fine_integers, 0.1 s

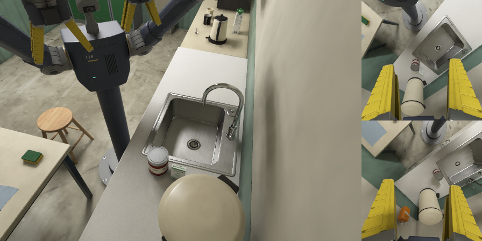R 507 -146 1544, 0 0 -100, -12 99 0, 110. L 331 154 1501, 0 0 -100, -12 99 0, 110. Camera 1158 -120 1897, -58 34 -74, 46 89 5
50733,-14569,154366,1851,-31361,-3,11014,33134,15406,150141,1859,-31352,31,11015

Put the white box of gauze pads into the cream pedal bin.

50733,-14569,154366,1851,-31361,-3,11014,33134,15406,150141,1859,-31352,31,11015
